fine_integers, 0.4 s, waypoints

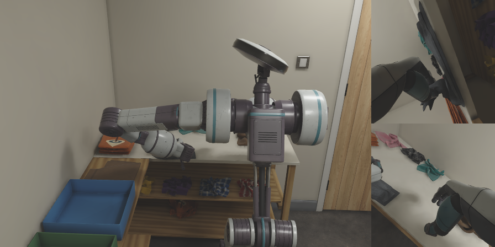R 523 139 930, 0 0 -100, 98 21 0, 70, tips 21 13 153, 30 103 154, 6 104 154. L 530 483 863, 44 88 -18, -90 44 -1, 0, tips 22 -44 154, 30 -64 155, 8 -63 156. Base. Camera -1295 239 1815, 91 6 -41, 6 -100 0
52337,13943,92997,-19790,-24388,-16,7018,2127,1284,15295,2958,10332,15421,575,10352,15447,52975,48267,86290,-9674,15450,7912,0,2174,-4384,15383,3001,-6428,15495,808,-6257,15588,0,0,0

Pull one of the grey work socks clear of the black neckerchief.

52336,13938,93037,-19787,-24388,-24,7055,2123,1219,15295,2960,10378,15429,580,10370,15412,51781,45885,85334,-9777,14598,8707,42,2567,-8006,13808,2849,-4149,14401,660,-4932,14839,4,1,-1
